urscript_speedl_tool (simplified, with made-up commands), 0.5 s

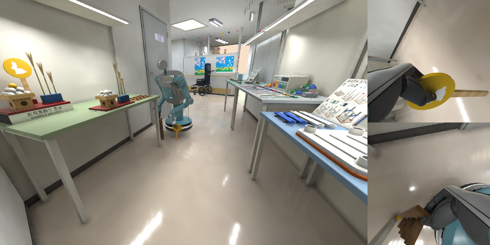R -398 715 1966, 15 60 -78, -11 80 59, 7, tips 13 32 124, 20 53 125, 4 55 125. L -106 719 1645, 39 91 16, 10 -22 97, 3, tips 14 -35 124, 19 -53 126, 4 -54 125. Base. Camera 1036, -1 37 93, 100 1 0

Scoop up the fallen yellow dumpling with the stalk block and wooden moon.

right: speedl(in_tool([0.034, 0.011, 0.011, 0.07, -0.29, -0.16]), a=5)
right: rq_move(255)
right: set_thumb([0.000, 0.000, 0.000])
right: set_index([0.000, 0.000, 0.000])
right: set_middle([0.000, 0.000, 0.000])
left: speedl(in_tool([-0.022, 0.017, 0.051, -0.45, 0.19, -0.42]), a=5)
left: rq_move(255)
left: set_thumb([0.000, 0.000, 0.000])
left: set_index([0.000, 0.000, 0.000])
left: set_middle([0.000, 0.000, 0.000])
set_base([0.000, 0.000, 0.000])
